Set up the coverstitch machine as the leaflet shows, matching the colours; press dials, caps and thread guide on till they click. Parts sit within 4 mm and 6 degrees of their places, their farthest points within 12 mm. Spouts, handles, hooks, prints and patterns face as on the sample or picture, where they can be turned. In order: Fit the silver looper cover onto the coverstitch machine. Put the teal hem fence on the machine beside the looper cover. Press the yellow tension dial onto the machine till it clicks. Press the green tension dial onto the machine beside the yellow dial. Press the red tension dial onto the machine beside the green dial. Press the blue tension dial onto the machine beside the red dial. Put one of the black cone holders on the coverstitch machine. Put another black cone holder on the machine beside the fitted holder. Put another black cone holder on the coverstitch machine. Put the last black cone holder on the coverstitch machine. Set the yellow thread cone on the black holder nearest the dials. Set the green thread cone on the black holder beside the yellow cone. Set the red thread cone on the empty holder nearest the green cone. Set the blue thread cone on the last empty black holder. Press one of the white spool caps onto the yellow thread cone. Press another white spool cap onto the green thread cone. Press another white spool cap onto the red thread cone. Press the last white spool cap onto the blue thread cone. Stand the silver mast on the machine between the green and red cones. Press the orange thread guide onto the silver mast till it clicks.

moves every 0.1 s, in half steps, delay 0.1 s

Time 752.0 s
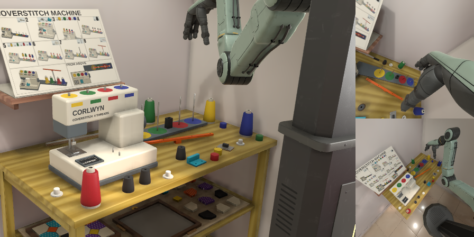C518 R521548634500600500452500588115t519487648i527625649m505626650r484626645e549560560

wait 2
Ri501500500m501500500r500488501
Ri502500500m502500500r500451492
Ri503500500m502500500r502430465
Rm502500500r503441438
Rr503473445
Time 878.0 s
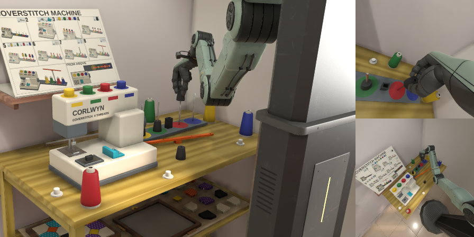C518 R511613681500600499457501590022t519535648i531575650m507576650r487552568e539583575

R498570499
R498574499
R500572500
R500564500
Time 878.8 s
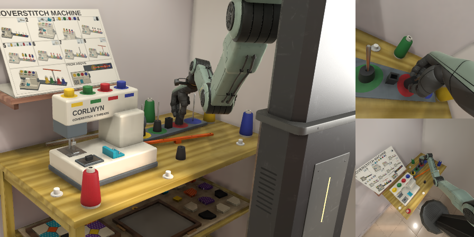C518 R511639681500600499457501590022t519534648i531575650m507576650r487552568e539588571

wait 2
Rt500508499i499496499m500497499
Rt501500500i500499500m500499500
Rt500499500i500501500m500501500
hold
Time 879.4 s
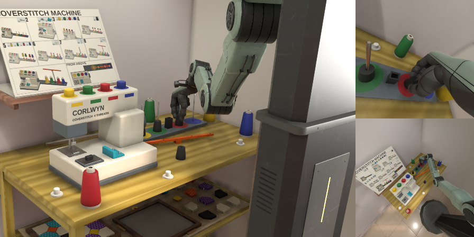C518 R511639681500600499457501590025t519532649i531576650m507576650r487552568e539588571

Rt500500499i500501500m500502500
Rt500499500i500501500
Rt500496500i500506500m500506500r500500501
Rt500491500i500512499m500509500r500498505
Rt500493500i499510499r500497508
Rt500498500i499505500r500497508
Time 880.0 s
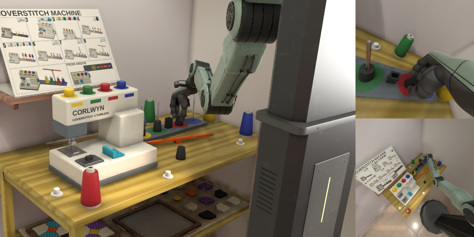C518 R511640681500600499457501590039t519526648i531584650m508584650r487550571e539588571

Rm501501500r500499506
Ri500499500r500500504
Ri500499500
hold
hold
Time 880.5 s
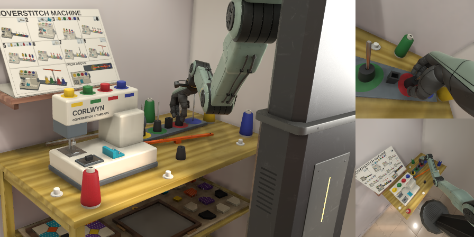C518 R511640681500600499457501590041t519526648i531586650m508586650r487549579e539588571

hold
R498494499
R498484499
R500466500
R502444501
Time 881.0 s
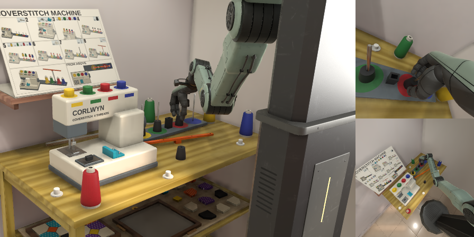C518 R511637681500600499457501590041t519526648i531586650m508586650r487549579e539588571

R500424500
R500410500
R500408500
R500418497
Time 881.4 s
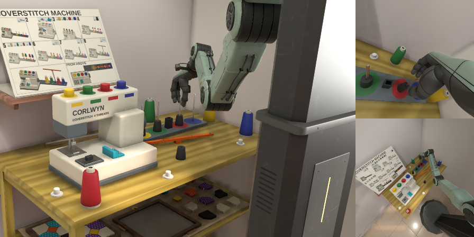C518 R511620681500600500457500590041t519526648i531586650m508586650r487549579e539586573

R499438482t500498500i500502500m500502500
R500458457
R500480432
R500496412
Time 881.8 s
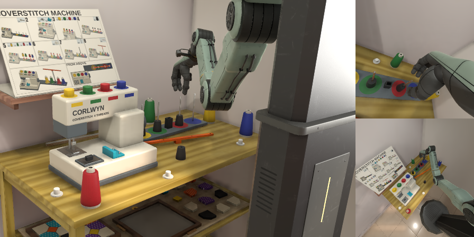C518 R511607672500600500457500590045t519524648i531588650m509588650r487549579e538588571

R500512402
R503528401
R504540404
R504548407
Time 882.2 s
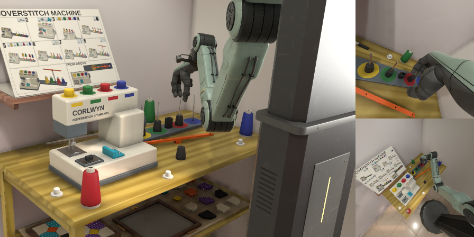C518 R511610653500600500457500590045t519524648i531588650m509588650r487549579e539599559

R503548408
R502546406
R502544406
R502542406
